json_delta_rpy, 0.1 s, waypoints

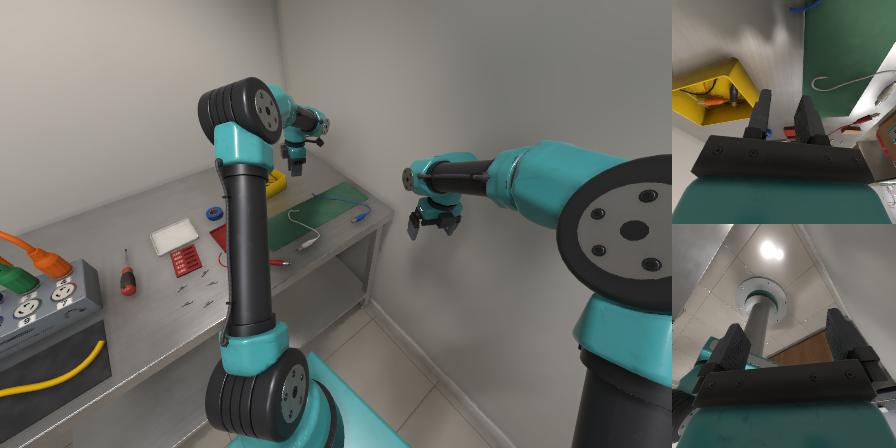R 551 158 150, 0 0 -100, 77 -64 0, 94. L 526 681 132, -13 5 -99, -45 -89 1, 32. Camera 31 53 650, 53 46 -72, 65 -76 0

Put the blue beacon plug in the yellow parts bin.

{"right": {"position": {"x": 0.0, "y": 0.4, "z": -0.1}}, "left": {"position": {"x": 23.5, "y": -93.6, "z": 4.9}, "rotation": {"roll": -0.4, "pitch": -1.6, "yaw": 3.0}}}
